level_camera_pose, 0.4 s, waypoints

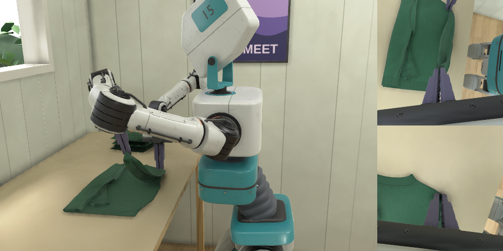R -135 564 1483, 0 100 0, 98 0 -18, 6. L -218 379 1169, 17 94 31, 97 -21 12, 3. Base. Camera 1379, -1 25 97, 100 2 0
R466641621500600500598500482006 L445595542517594531597479512003 B500500500

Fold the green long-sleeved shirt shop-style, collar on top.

R466641621499600501598501481008 L436602542509596527593482533002 B500500499
